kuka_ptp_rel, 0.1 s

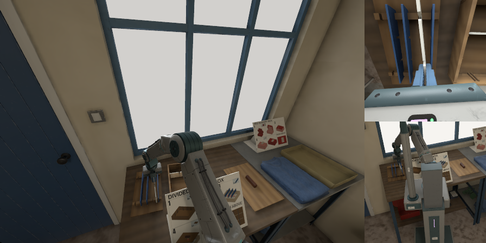R joints -21 50 18 87 -19 46 31, 551 316 916, 0 1 -100, 26 -97 -1, 4. Torso joints 592. Base. Camera 14 147 1632, 88 -3 -47, -3 -100 0

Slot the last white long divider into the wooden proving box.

PTP_REL {A1 1.86, A2 -0.79, A3 0.81, A4 1.47, A5 -1.04, A6 -0.28, A7 -4.23}
GRIP(0.0)
